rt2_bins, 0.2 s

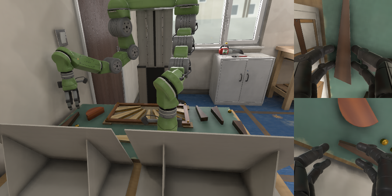R 419 -397 94, 0 0 -100, 89 45 0, 51, tips 19 -34 146, 18 34 146, -18 34 147, -18 -34 147. L 666 106 42, 0 0 -100, -100 1 0, 32, tips 19 23 147, 18 -25 146, -18 -24 147, -18 25 147. Base. Camera 1154 113 472, -90 -14 -41, -13 99 -4

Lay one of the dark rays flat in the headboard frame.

0 128 128 128 128 128 128 152 128 128 128 128 128 128 128 128 128 128 128 128 128 128 128 128 128 128 241 128 123 128 128 133 128 128 128 128 128 129 128 128 128 128
